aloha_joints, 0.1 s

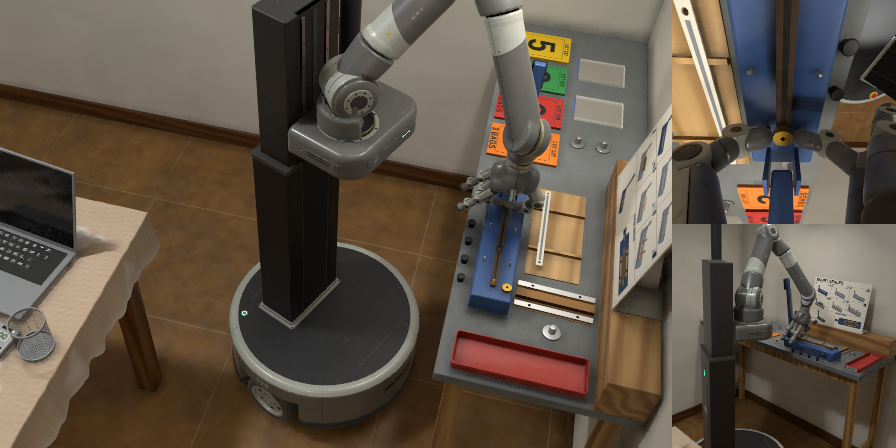R joints -56 34 -45 128 43 50 114, 434 161 71, -7 16 -98, -93 -37 1, 21, tips 0 -24 158, 30 109 170, 0 20 160, -30 111 168. Torso joints 783. Base. Camera 921 -1196 1495, -40 54 -74, 79 61 2
[-0.980, 0.601, -0.787, 2.241, 0.743, 0.865, 1.988, 0.14, 0.000, -0.024, 0.158, 0.030, 0.109, 0.170, 0.000, 0.020, 0.160, -0.030, 0.111, 0.168, 0.783, 0.000, 0.000, 0.000]

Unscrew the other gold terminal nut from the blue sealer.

[-1.099, 0.615, -0.894, 2.308, 0.926, 0.810, 2.358, 0.13, 0.000, -0.023, 0.158, 0.030, 0.112, 0.167, 0.000, 0.020, 0.159, -0.030, 0.111, 0.168, 0.783, 0.000, 0.000, 0.000]
